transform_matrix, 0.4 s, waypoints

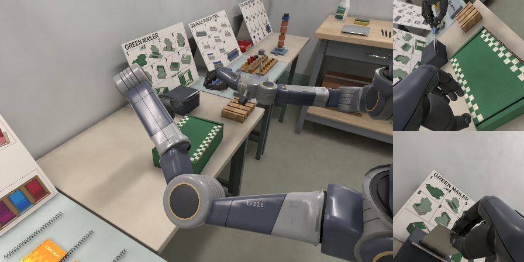R 659 -312 947, 82 -1 -57, 57 -1 82, 0, tips 15 41 123, 20 52 125, 4 52 125, -12 46 121, -28 49 109. L 635 10 937, 11 1 -99, -10 100 0, 30, tips 15 -25 125, 21 -69 125, 4 -69 126, -12 -70 122, -27 -72 109. Base. Camera 211 514 1402, 42 -69 -59, -86 -52 0
right matrix: 0.017 0.571 0.821 0.659 1.000 -0.009 -0.015 -0.312 -0.001 0.821 -0.571 0.947; gripper: 0.000; thumb: 0.015 0.041 0.123; index: 0.020 0.052 0.125; middle: 0.004 0.052 0.125; ring: -0.012 0.046 0.121; little: -0.028 0.049 0.109
left matrix: -0.990 -0.099 0.105 0.635 -0.098 0.995 0.011 0.010 -0.106 0.000 -0.994 0.937; gripper: 0.030; thumb: 0.015 -0.025 0.125; index: 0.021 -0.069 0.125; middle: 0.004 -0.069 0.126; ring: -0.012 -0.070 0.122; little: -0.027 -0.072 0.109
base: 0.000 0.000 0.000

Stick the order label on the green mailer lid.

right matrix: 0.007 0.575 0.818 0.633 1.000 -0.001 -0.008 -0.280 -0.004 0.818 -0.575 0.985; thumb: 0.016 0.054 0.118; index: 0.020 0.044 0.121; middle: 0.004 0.049 0.123
left matrix: -0.989 -0.099 0.106 0.634 -0.098 0.995 0.011 0.011 -0.106 0.000 -0.994 0.937; gripper: 0.029; middle: 0.004 -0.068 0.124; ring: -0.013 -0.070 0.122
